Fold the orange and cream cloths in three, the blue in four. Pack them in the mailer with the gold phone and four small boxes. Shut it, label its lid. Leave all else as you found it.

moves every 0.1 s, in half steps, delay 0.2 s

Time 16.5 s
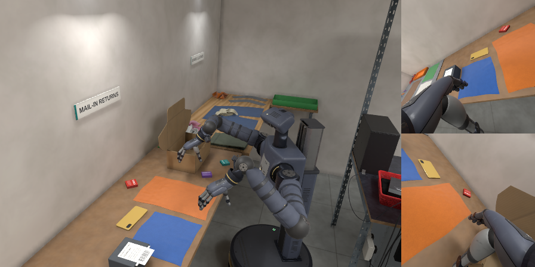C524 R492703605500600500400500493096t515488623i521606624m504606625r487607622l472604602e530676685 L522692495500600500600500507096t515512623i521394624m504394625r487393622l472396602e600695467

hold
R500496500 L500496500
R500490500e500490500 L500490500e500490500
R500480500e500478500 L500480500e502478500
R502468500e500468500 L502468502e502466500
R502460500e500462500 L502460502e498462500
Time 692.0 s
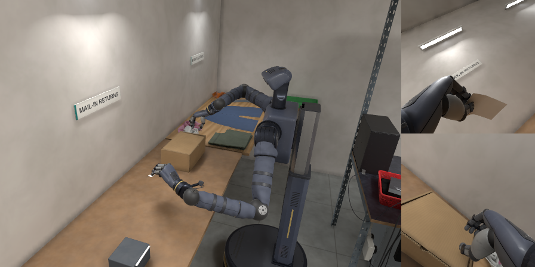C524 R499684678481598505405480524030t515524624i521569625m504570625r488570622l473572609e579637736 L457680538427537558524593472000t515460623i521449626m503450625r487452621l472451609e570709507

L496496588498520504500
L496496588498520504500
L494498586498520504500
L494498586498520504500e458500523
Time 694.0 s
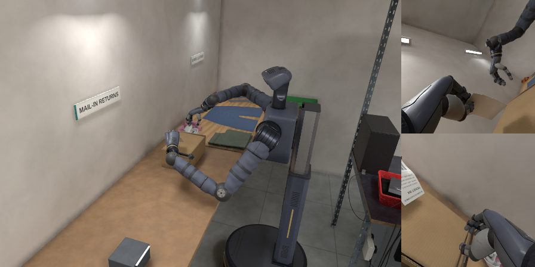C524 R493684690491600503404490528030t515524624i521569625m504570625r488570622l473572609e581635737 L469680635485537592489592461000t515460623i521449626m503450625r487452621l472451609e533710544

R496502510498502498500 L523514562500506500500e497502534
R494502512498502496500 L521514562500506500500e497502534
R494500510 L521514558500506500500e497502536
L515510536500504500500
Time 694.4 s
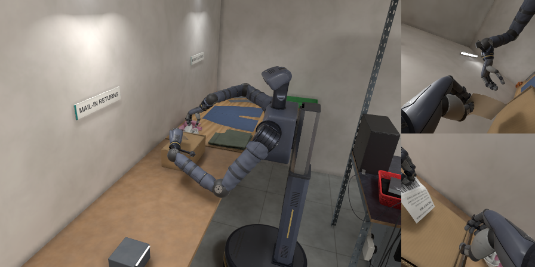C524 R492685692493600502405493529030t515524624i521569625m504570625r488570622l473572609e581636737 L473683647490537592487592462000t515460623i521449626m503450625r487452621l472451609e533711550

L504502512t500492498i500508497
hold
hold
hold
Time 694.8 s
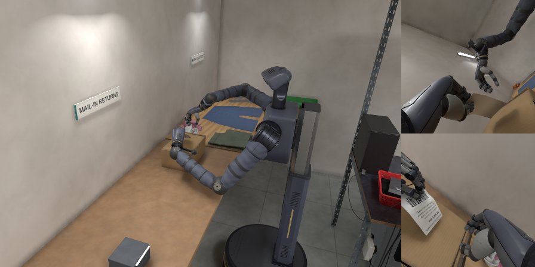C524 R492685693494600502405494529030t515524624i521569625m504570625r488570622l473572609e581636737 L476685655493537593486592462000t515461624i521450625m503450625r487452621l472451609e532711556

hold
hold
R502500500
hold
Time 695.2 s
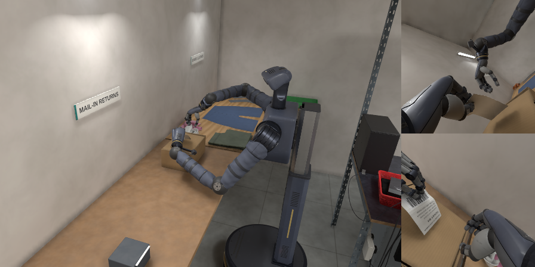C524 R492685693494600502405494529030t515524624i521569625m504570625r488570622l473572609e581636737 L476685655493537593486592462000t515461624i522450625m503449625r487452621l472451609e532711556

hold
hold
R498502498498502496500 L502502508
R494504494498504494500 L504506518
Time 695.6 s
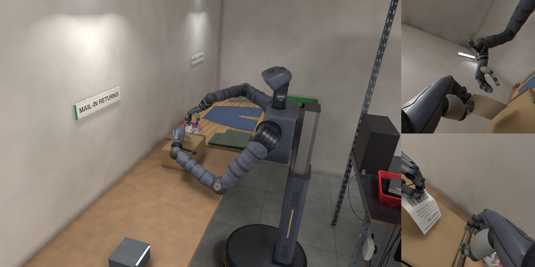C524 R492685693494600502405494529030t515524624i521569625m504570625r488570622l473572609e581636737 L476685655493537593486592462000t515461624i522450625m503449625r487452621l472451609e532711556

R494504494498504494500 L506508524
R494504494498504492500 L506506522
R494504494498504492500 L508506522
R494506492498504494500 L506508520
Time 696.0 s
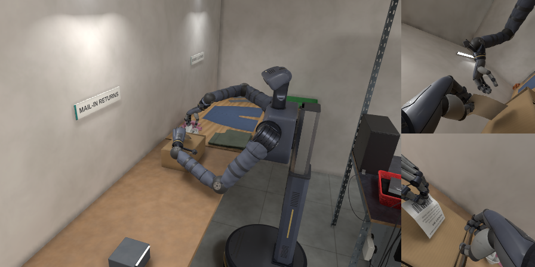C524 R491686692499600500405499532030t515524624i521569625m504570625r488570622l473572609e578635735 L477686660493537593486592462000t515461624i522450625m503449625r487452621l472451609e533711559

R492510488 L506512516
R488516480 L504516510498502500500
R483520470 L500520498496502500500
R481522462 L496520488492500502500
